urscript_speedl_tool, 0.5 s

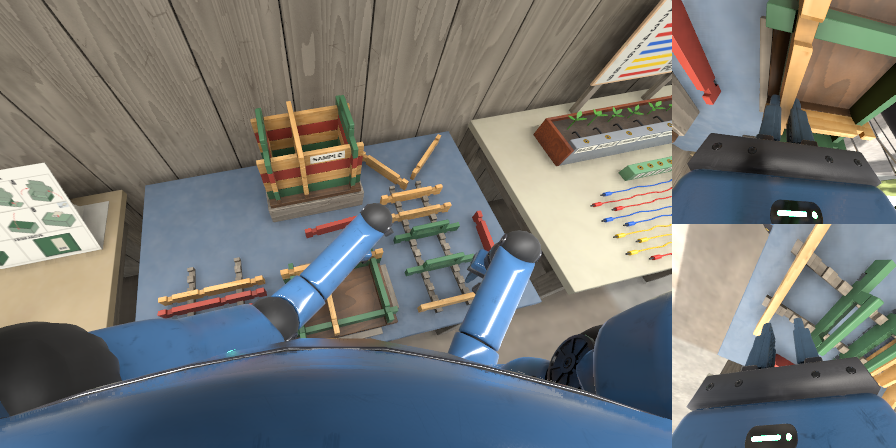R 385 811 254, 0 100 0, -84 0 55, 29. L 23 825 322, -31 95 -7, 23 0 -97, 14. Base. Head 0 62. Camera 927, 0 88 47, 100 0 0

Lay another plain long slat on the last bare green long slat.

speedl(in_tool([0.000, 0.000, -0.005, 0.00, 0.00, 0.00]), a=5) # right
rq_move(178) # right
speedl(in_tool([-0.012, -0.002, -0.025, 0.00, 0.01, 0.08]), a=5) # left
rq_move(180) # left
set_base([0.000, 0.000, 0.000])
set_head([0.00, 0.00])
